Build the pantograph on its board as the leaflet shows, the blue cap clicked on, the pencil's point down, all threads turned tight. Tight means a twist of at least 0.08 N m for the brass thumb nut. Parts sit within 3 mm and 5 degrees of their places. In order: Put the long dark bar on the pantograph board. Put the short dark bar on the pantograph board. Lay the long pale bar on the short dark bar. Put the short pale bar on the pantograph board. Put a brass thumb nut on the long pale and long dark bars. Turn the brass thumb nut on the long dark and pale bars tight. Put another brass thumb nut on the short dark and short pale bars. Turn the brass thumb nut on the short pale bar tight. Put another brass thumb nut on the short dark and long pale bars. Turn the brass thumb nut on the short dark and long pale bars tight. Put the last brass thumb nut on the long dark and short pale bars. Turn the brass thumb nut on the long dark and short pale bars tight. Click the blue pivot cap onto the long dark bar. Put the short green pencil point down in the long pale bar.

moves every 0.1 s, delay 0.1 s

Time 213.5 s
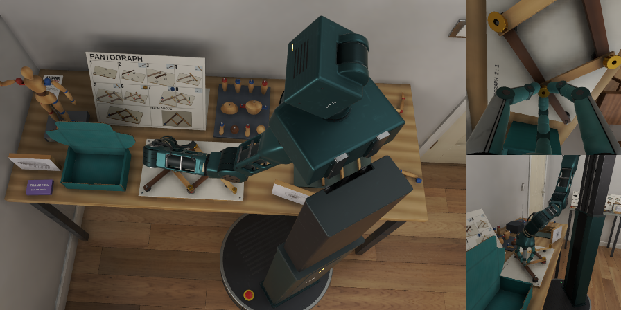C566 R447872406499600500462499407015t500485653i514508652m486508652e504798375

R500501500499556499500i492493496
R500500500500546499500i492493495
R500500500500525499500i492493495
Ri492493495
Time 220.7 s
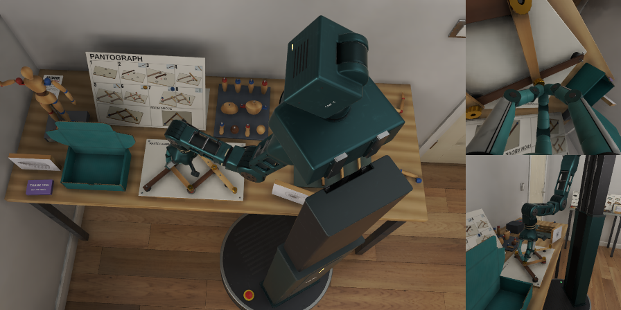C566 R448867406451587495414450491000t500493652i507504654m493504654e521805377

R498500503501443499500
R498500503500443499500
R497500502500444500500
R497500501501443500500
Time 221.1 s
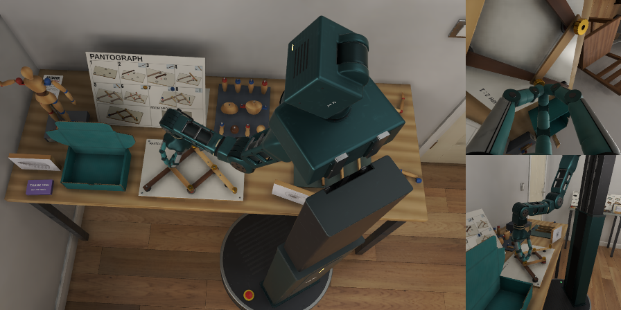C566 R447867406470587460447450431000t500493652i507504654m493504654e513801383

R497500500501443500500t500502499
R497500500501443500500
R497500500501456500500m505497497
R498500500501477500500
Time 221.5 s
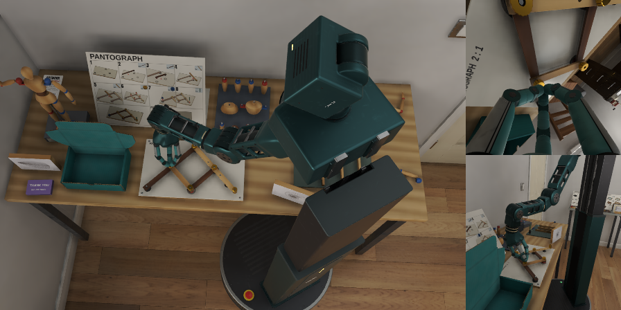C566 R447868406507587451512451414000t500493652i507504654m493504654e503795388

Rt500502498
hold
hold
hold
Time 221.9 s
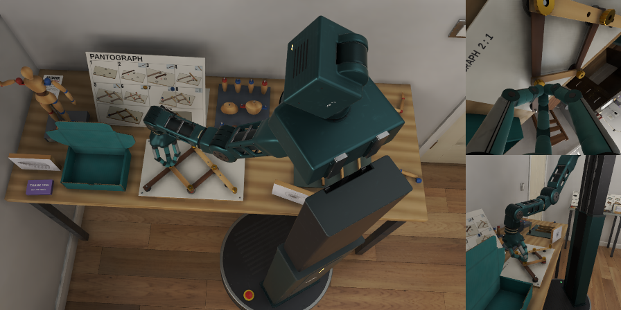C566 R447868406513587453522451416000t500492651i507504653m493504654e500793389

R500507500
R501512500500504500500
R502510500500524500500m505497497
R504508499499547500500t500503500i493496496m508496496
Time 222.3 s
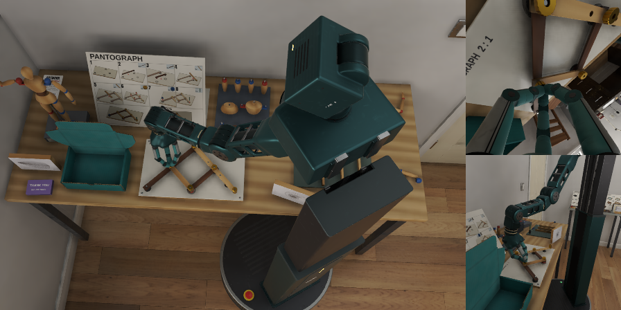C566 R447869406510587452518451415000t500494650i507504653m493504654e500793389

R505508498499560500500t500506498i488493493m512493493
R504508497499564500500t500508498i487492492m514492492
R503507496500564499500t500507497
R502507495500563499500t500507497
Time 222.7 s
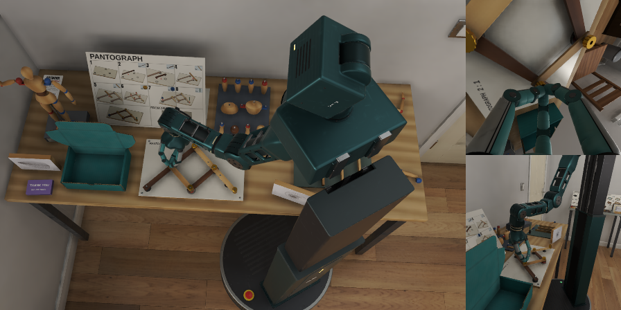C566 R448869406470587460450450429000t500495651i507504653m493504653e511799385

R501507494499563499500t500507497
R500507494499563500500m514492491
R498507495499563500500t500508497i486492492m515491491
R497507495498563499500
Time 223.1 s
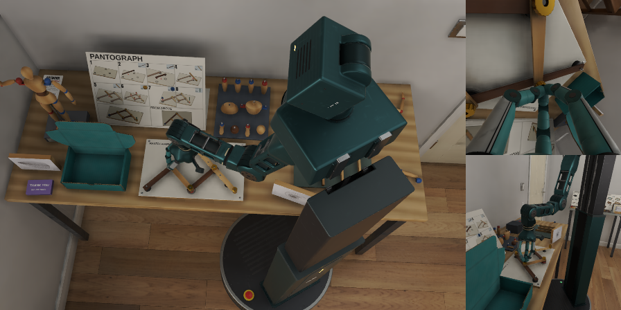C566 R448869406450586498414450494000t500495651i507504653m493504654e520804378

R496507496498563499500
R495507497498562500500
R495508498499563500500
R495508499498563500500
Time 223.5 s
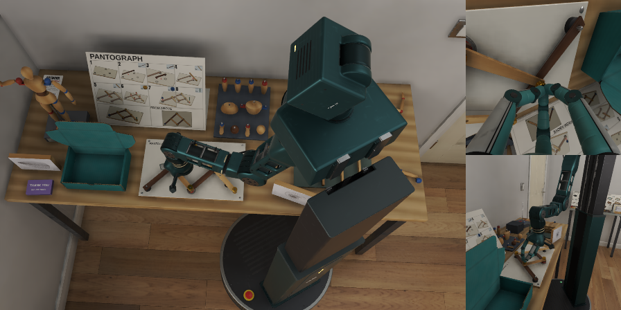C566 R448869405466586537441450563000t500496651i507504654m493504654e520805374

R495508500498563500500t500507497i487492492m515492492
R495508501498563501500t500504498i490494494m511494494
R496508502498564501500
R496508503498563501500t500505498
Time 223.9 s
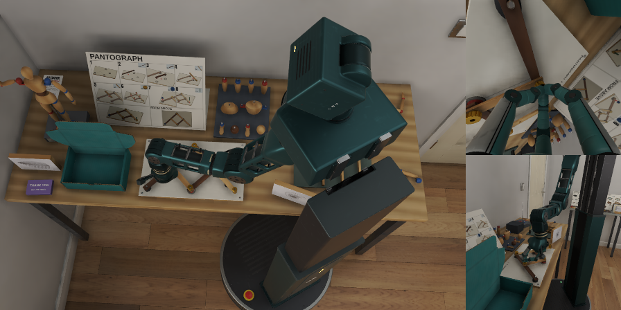C566 R447869405507586550512449585000t500495651i507504654m493504654e509801375

R497508503498563501500t500506498i489493493m512493493
R498507503499559501500i487493492m513492492
R499501503499538501500t500507497i486492492m515492492
R501496501499512501500i486492491m515491491
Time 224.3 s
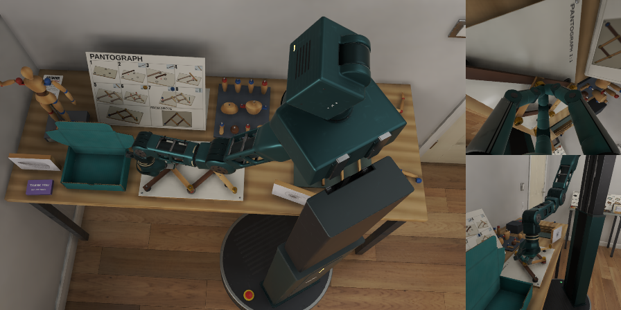C566 R446869405541587528572450549000t500496651i507504654m493504654e497793379

R502495499500481500500t500508496
R503497497501458500500
R505499496500446500500
R505500498500443500500
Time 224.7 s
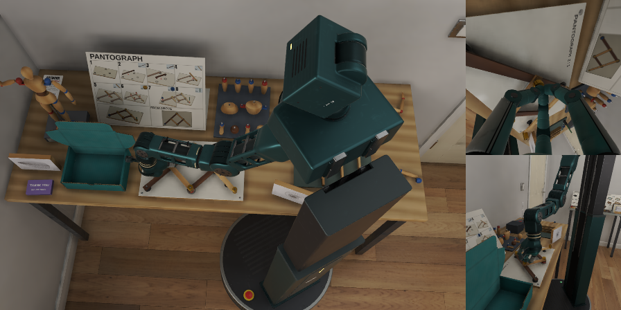C566 R447868405529587540552450570000t500495652i507504654m493504654e500796378

R504500500500443500500
R503501500500443500500
R503500501500443500500t500506497i490494494m511493493
R503500502501444499500t500502499i494497497m507496496
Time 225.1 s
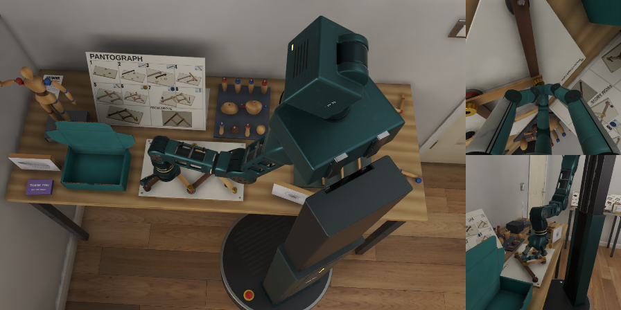C566 R447868405491587548485451586000t500495652i507504654m493504654e512802375

R503500502501444499500
R502501502501443499500m507496496
R502501503500443500500t500503498
R501501504500443500500m506496496
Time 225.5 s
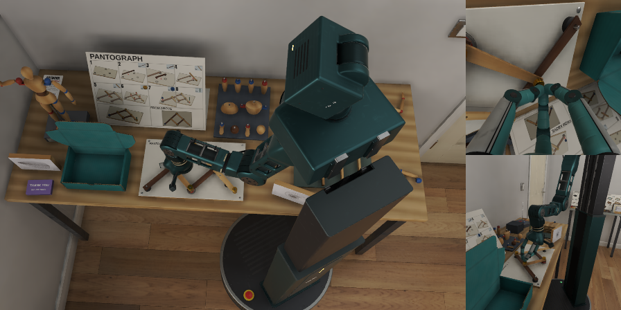C566 R448868405459587528428450548000t500494652i507504654m493504654e520805375

R500500504500443500500t500502498i494497496
R499500503501443499500
R499500503501443499500
R498500503501444500500
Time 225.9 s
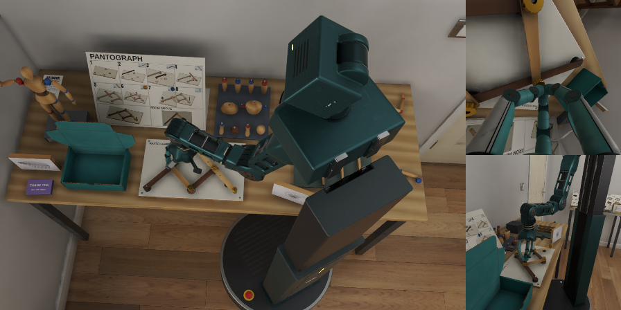C566 R448868406452587489415451482000t500493651i507504653m493504654e520804378

R498500503501444500500
R498500502501443500500i495497497
R497500501501443500500
R496499501501443500500t500502499
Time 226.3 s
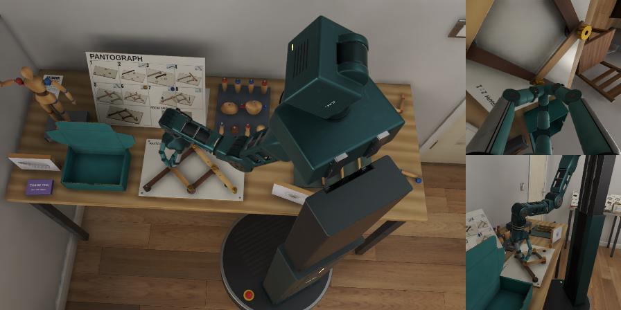C566 R447868406474587458454450426000t500493651i507504653m493504654e512801384

R496499500501443500500m505497497
R497501500501447500500
R499507500500466500500
R500512500500490500500
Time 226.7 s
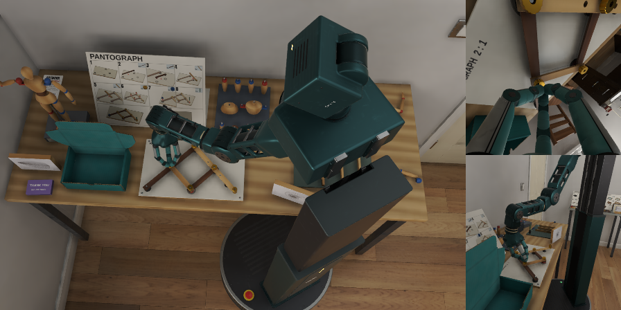C566 R447868406510587452518451415000t500493651i507504653m493504654e502794389

R503509500500522500500
R505507499500548500500t500502499i492496496m508495495
R506507498500561500500t500505498i488493493m512493492
R505507497500564499500t500507497i486492492m514492491
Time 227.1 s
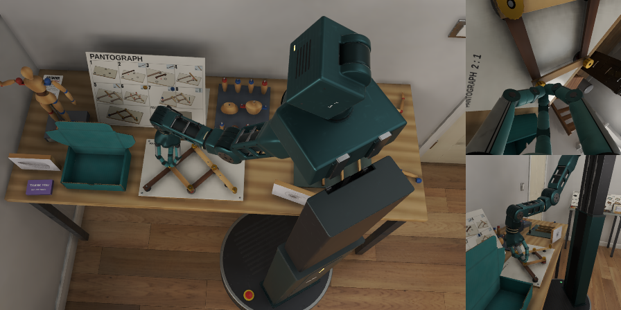C566 R447869406491587451486450414000t500495650i508505653m493504654e504795389

R504507496500564499500
R503507495499564499500
R502507494499564500500m514492491
R500507494499564499500
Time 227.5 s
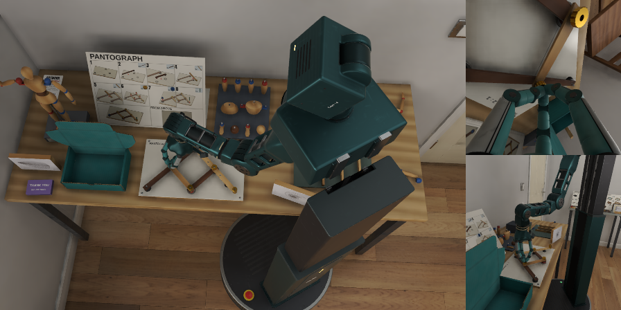C566 R448869406456587476425450457000t500495650i507504653m493504653e516802382

R499507495499563499500t500508498m515491492
R498507495499563499500
R498507495499564500500
R497507496498564500500t500506498i487493493m514492492
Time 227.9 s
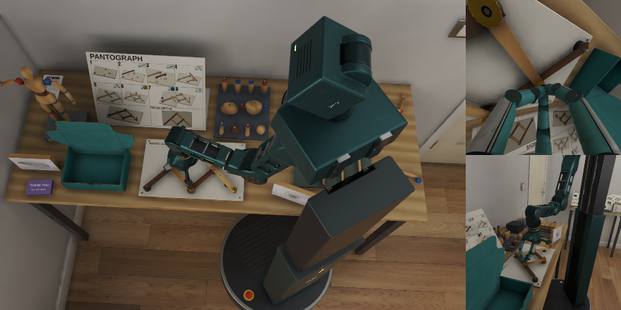C566 R448869405454586519419450531000t500496651i508504653m493504654e521805376

R496507497498563500500t500507497i486492492m515491490
R495507498498563500500
R495507499498563500500
R495507500498564500500t500505498i488493493m513492492
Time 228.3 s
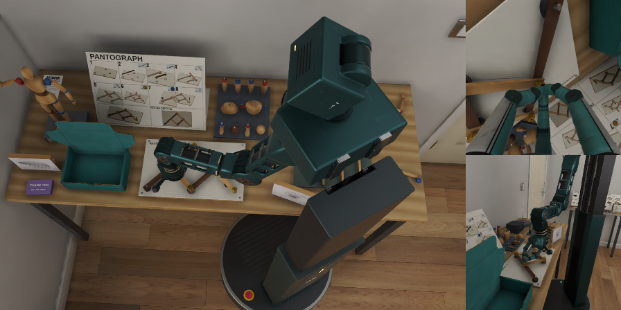C566 R447869405484586548473449582000t500497651i508504653m493504654e515803374

R495507501498563501500t500503499i490494495m511493494
R496507503498563501500
R497507504499563501500
R497505504499560501500t500503498i488493493m513493492
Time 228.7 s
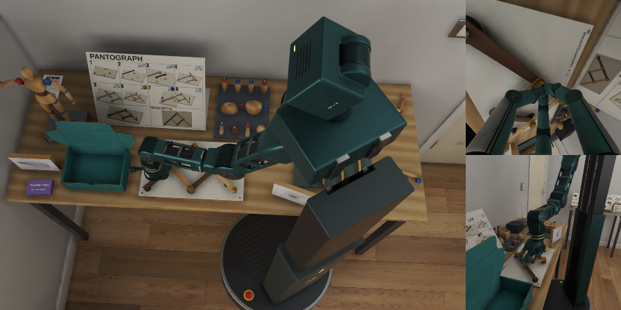C566 R447870405527587542547450573000t500497650i508505654m492505655e503797377

R499500502499539501500t500504499
R500494501499513501500t500505498i486492492m514492491
R502494498500481501500i486492491m515491490
R503497497500461500500t500508495i486492491
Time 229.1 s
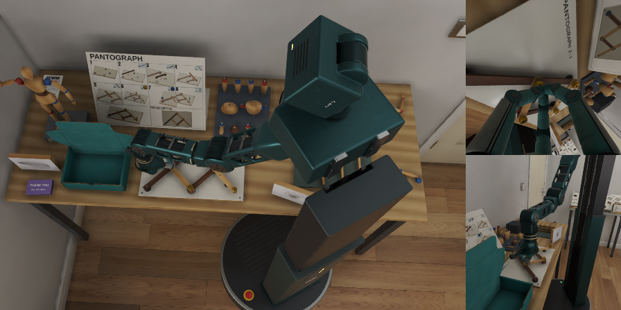C566 R446868406541587527572451548000t500495652i507504654m493504654e496793380

R504499496500468500500t500508496
R502499499500486500500
R500500501
hold
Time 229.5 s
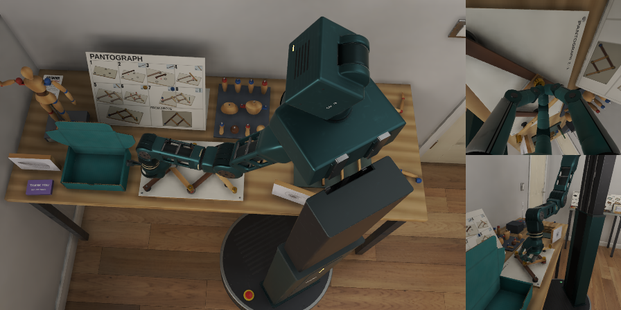C566 R447868405528587540551451571000t500495652i507504653m493504654e502797377

R499501501500497500500
R502500499500478500500t500503499i493496497m508496496
R504500498500458500500t500502499i494496497m507496496
R505500498501446500500
